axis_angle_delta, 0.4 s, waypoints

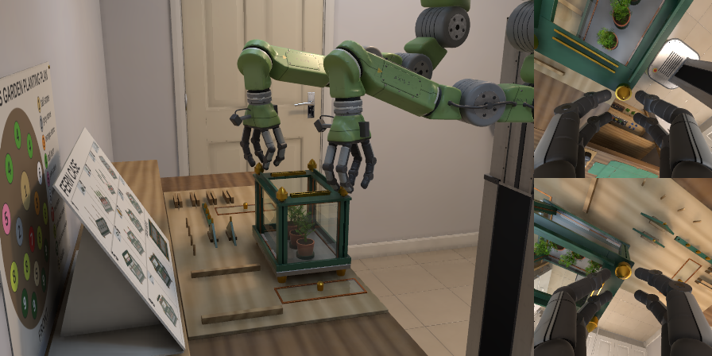R 641 -60 231, -8 -4 -100, 49 -87 0, 32, tips 18 -24 146, 18 25 147, -18 24 147, -18 -24 147. L 510 184 231, -4 7 -100, -88 -48 0, 32, tips 18 24 147, 18 -24 147, -18 -24 146, -18 24 146. Base. Camera 942 1194 550, -23 -93 -27, -97 24 -1

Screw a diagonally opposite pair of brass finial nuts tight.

right position: 0.0 0.0 -0.2; rotation: 0.44 -0.24 -0.86 0.3; gripper: 1.9; thumb: 0.0 0.8 0.0; index: 0.0 -0.9 0.0; middle: 0.0 -0.8 0.0; ring: 0.0 0.8 0.0
left position: 0.1 0.0 -0.2; gripper: 1.9; thumb: 0.0 -0.8 0.0; index: 0.0 0.9 0.0; middle: 0.0 0.8 0.0; ring: 0.0 -0.8 0.0
base: 0.0 0.0 0.0
